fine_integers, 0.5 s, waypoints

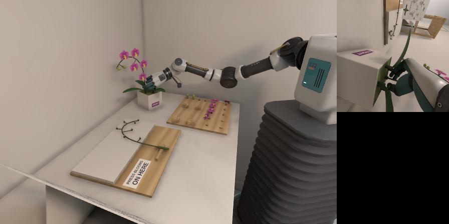R 655 -555 926, 77 -41 -50, 47 88 0, 15, tips 14 31 124, 20 63 125, 4 59 125, -10 37 59, -21 38 55. Base. Camera 729 552 1333, -17 -87 -46, -98 18 2
65486,-55544,92603,5117,20399,-2904,1508,1439,3082,12443,2045,6251,12463,368,5930,12540,-959,3731,5876,-2136,3787,5471,0,0,0

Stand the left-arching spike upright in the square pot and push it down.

65681,-55414,93893,5056,20493,-3008,1488,1437,3094,12443,1824,6413,12505,469,5721,12449,-1023,3699,5915,-2063,3724,5528,-17,-12,-1
